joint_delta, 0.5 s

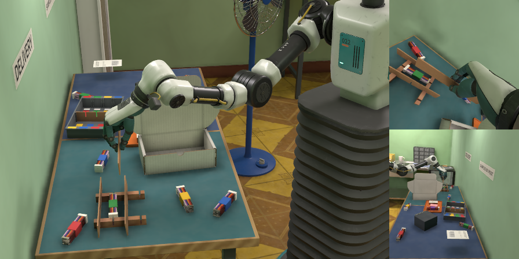R joints 63 -5 50 -26 -76 31, 723 -246 149, 3 -6 -100, 86 -50 5, 0, tips 15 42 124, 24 54 125, 7 53 125, -10 43 56, -20 38 54. Torso joints 299. Base. Camera 1375 939 881, -54 -71 -46, -79 61 -1

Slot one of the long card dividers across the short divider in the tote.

R595618495627411354500t505535481i496485493m498484490r500500499l501500500 B500500500
